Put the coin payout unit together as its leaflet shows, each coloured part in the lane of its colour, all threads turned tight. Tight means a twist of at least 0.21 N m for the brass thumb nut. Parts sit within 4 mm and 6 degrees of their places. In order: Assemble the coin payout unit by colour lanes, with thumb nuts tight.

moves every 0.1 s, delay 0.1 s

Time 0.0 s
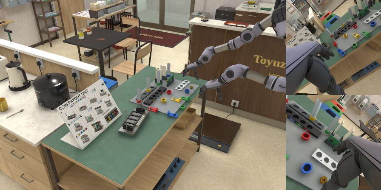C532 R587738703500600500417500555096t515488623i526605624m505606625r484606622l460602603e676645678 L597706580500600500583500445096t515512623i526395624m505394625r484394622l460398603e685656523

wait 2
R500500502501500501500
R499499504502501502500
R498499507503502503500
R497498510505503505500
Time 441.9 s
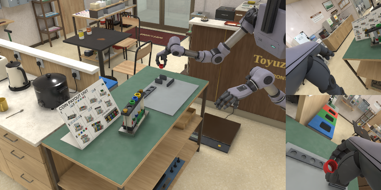C532 R527702687500600500428500569031t514523624i522569625m505568625r488542556l472540551e623680670 L599680517467594496591533523096t515512623i526395624m505394625r484394622l460398603e696696539

B503501504
R500500500 B510501515
B521502531
B531504546
B540506559
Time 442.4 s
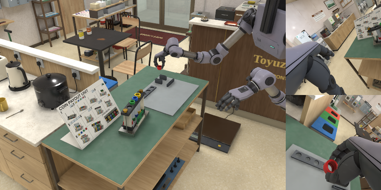C532 R521702679500600500425500566031t514523624i522569625m505568625r488542556l472540551e617680666 L600680512467594495590533527096t515512623i526395624m505394625r484394622l460398603e696696538

B546507569
B549508574
B549508573
B547507570
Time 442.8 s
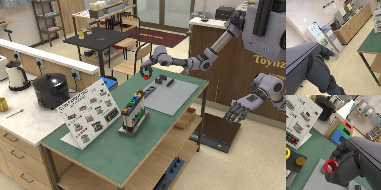C532 R495702638500600500414500551031t514523624i522569625m505568625r488542556l472540551e592680643 L603680488468594489584534543096t515512623i526395624m505394625r484394622l460398603e694696532

B541506563
B534505553
B525504538
B515502522
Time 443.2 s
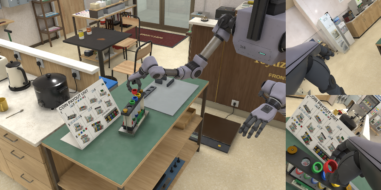C532 R478702593500600500406500534031t514523624i522569625m505568625r488542556l472540551e572680616 L611680466470594483574534558096t515512623i526395624m505394625r484394622l460398603e693696525

R500500501500500500500
hold
hold
hold
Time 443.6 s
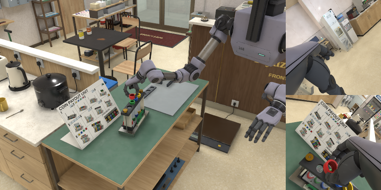C532 R475702583500600501405500531031t514523624i522569625m505568625r488542556l472540551e569680610 L614680462471594482572533561096t515512623i526395624m505394625r484394622l460398603e692696524

hold
hold
R492509500499503500500
R485519501498506501500
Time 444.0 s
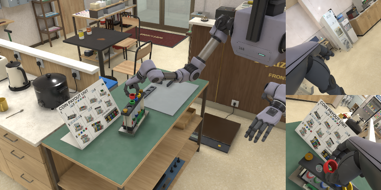C532 R475702583500600500405500531031t514523624i522569625m505568625r488542556l472540551e569680610 L614680462471594482572533561096t515512623i526395624m505394625r484394622l460398603e692696524

R486527501499506501500
R492529500499504501500
R497524499
R499515500
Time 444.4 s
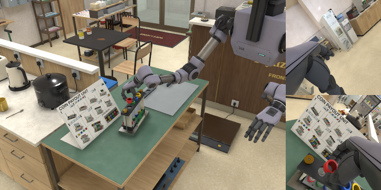C532 R471710584499600499407500537031t514523624i522569625m505568625r488542556l472540551e567678609 L614680462471594482572533561096t515512623i526395624m505394625r484394622l460398603e692696524

R500507500
hold
R500501500
hold
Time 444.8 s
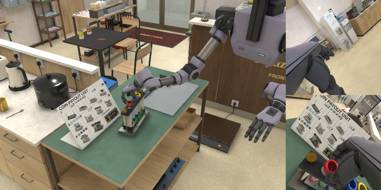C532 R470716583499600498407500538031t514523624i522569625m505568625r488542556l472540551e568679609 L614680462471594482572533561096t515512623i526395624m505394625r484394622l460398603e692696524

hold
R500502500
R500504501
R500505501
R499505501
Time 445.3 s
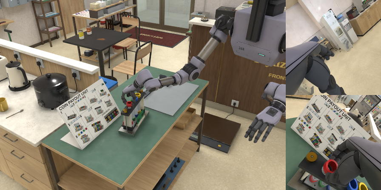C532 R470717584499600498407500538031t514523624i522569625m505568625r488542556l472540551e568679609 L614680462471594482572533561096t515512623i526395624m505394625r484394622l460398603e692696524

R499504501
R500503500
R500503500
R500503500
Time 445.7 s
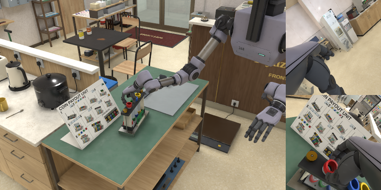C532 R470719584499600498407500538031t514523624i522569625m505568625r488542556l472540551e568679609 L614680462471594482572533561096t515512623i526395624m505394625r484394622l460398603e692696524

R500502500
R500502500
R500503500
R500504500t502514497m500495499r500501499l500501500
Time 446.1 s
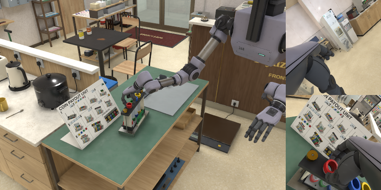C532 R470720584499600498407500538031t514523624i522569625m505568625r488542556l472540551e568679609 L614680462471594482572533561096t515512623i526395624m505394625r484394622l460398603e692696524

R500504500
R500504500
hold
hold
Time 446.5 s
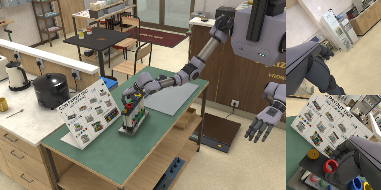C532 R470721584499600498407500538031t515523624i522569625m505568625r488543556l472540551e568679609 L614680462471594482572533561096t515512623i526395624m505394625r484394622l460398603e692696524

hold
Rt501507499i500496499m500497499
Rt500499500i500499500m500499500
Ri500501500m500501500
hold
Rt500500499i500501500m500502500
Rt500499500i500501500
Rt500495500i501505500m500505500r500500501
Rt500492501i501508500m500509500r500498505l500498504
Rt500490500i501510500m500511500r500499505l501497506
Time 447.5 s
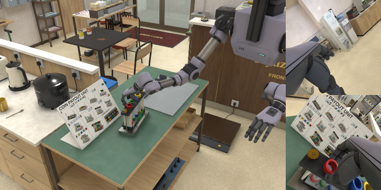C532 R470721584499600498407500538037t515520624i523573625m505572625r488543556l472540551e568679609 L614680462471594482572533561096t515512623i526395624m505394625r484394622l460398603e692696524

Rt500489500i501510500m500512500r500499505l501498506
Ri501508500m500509500r500499505l500499504
Rr500499504
Rr500499503
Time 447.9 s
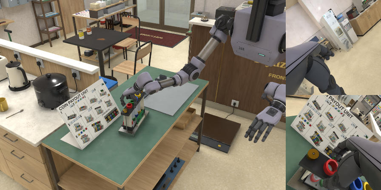C532 R470721584499600498407500538061t514509624i524584626m505584626r488542562l473538557e568679609 L614680462471594482572533561096t515512623i526395624m505394625r484394622l460398603e692696524

Rr500499502l500500501
hold
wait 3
R500494500
R500484500
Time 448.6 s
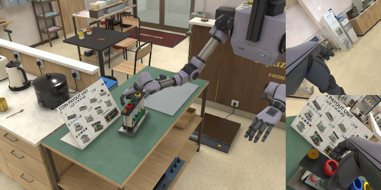C532 R470721584499600498407500538067t514506624i524587625m505588626r489540566l473537559e568679609 L614680462471594482572533561096t515512623i526395624m505394625r484394622l460398603e692696524

R503473501
R509465503
R519465506
R528469508
